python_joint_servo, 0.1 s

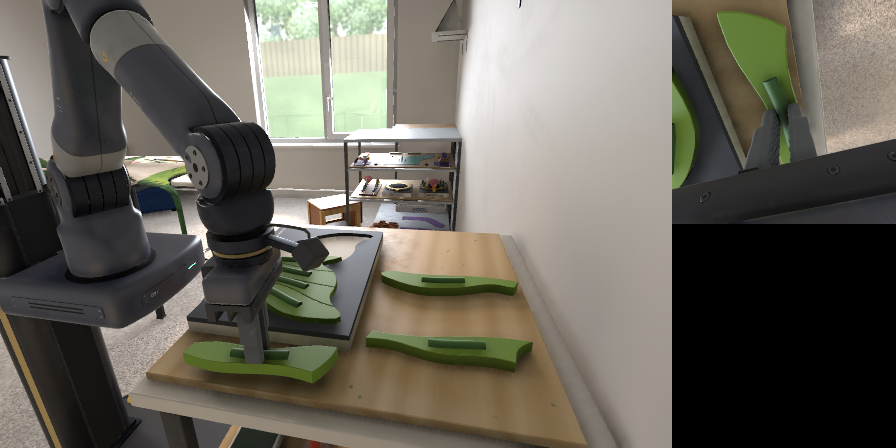R joints 27 41 82 0 57 -33, 488 -222 60, 0 0 -100, 10 -100 0, 12. Torso joints 442. Base. Camera 678 -548 348, -24 90 -35, 97 24 -4
arm.servo_j([0.478, 0.714, 1.433, -0.001, 0.994, -0.575])
arm.gripper.move(0.012)
torso.move(0.442)
base.move(0.000, 0.000, 0.000)

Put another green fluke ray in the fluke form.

arm.servo_j([0.434, 0.634, 1.461, -0.001, 1.047, -0.532])
arm.gripper.move(0.000)
